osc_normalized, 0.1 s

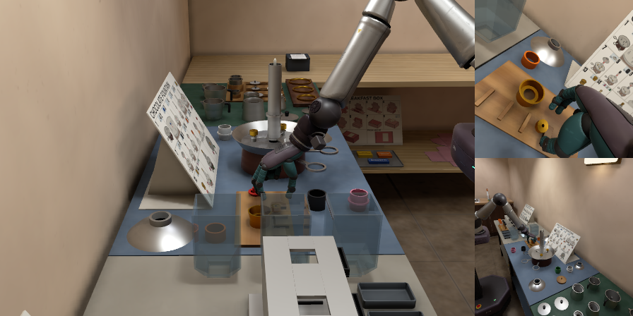R 560 -85 59, 0 0 -100, 100 -1 0, 48, tips 15 16 124, 24 78 125, 6 79 125, -10 40 66, -21 39 60. Base. Camera 657 1063 642, 0 -92 -39, -100 1 -1

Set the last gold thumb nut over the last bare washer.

[-0.002, 0.005, -0.004, 0.000, 0.000, 0.000, 0.00, 0.000, 0.000, 0.000, 0.000, 0.000, 0.000, 0.000, 0.000, 0.000, 0.000, 0.000, 0.000, 0.000, 0.000, 0.000, 0.000, 0.000, 0.000]
